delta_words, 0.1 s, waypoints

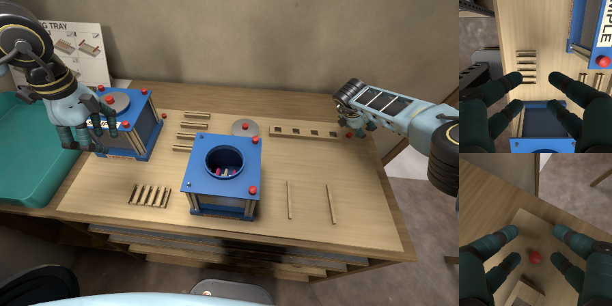R 446 533 500, 56 79 24, 40 0 -92, 36, tips 18 -26 131, 19 26 131, -19 26 131, -19 -26 131. L -282 352 290, 0 100 1, 13 -1 99, 27, tips 19 22 131, 19 -22 131, -19 -22 131, -19 22 131. Base. Head 7 54. Camera 1457, 0 81 59, 100 0 0

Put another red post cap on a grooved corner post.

R down 22 away 2 tipaway 0 open 1i500500500m500500499r500500500 L away 1 tipaway 0 open 1i500500500m500499499r500500500 B500500500 E503500
